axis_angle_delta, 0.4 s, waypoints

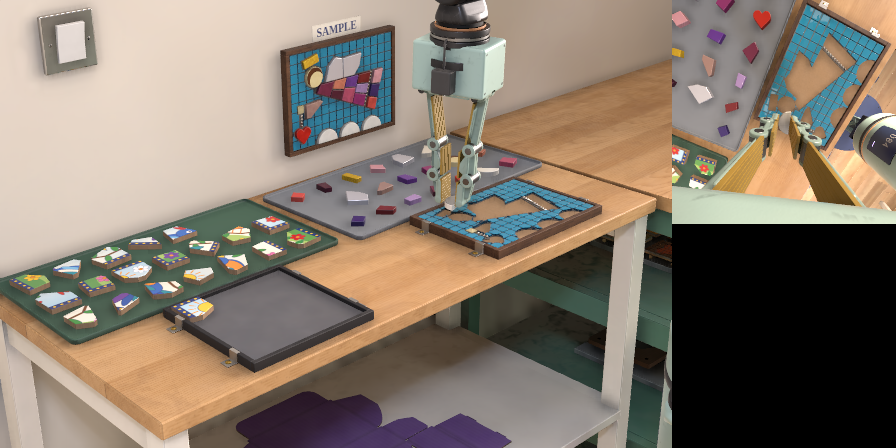R 552 46 73, 2 1 -100, -95 -32 -2, 21. Camera -598 1236 723, 71 -58 -39, -64 -76 -2

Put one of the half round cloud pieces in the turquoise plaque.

position: -7.9 -4.5 -0.6; rotation: -0.04 0.08 -1.00 13.0; gripper: 1.8
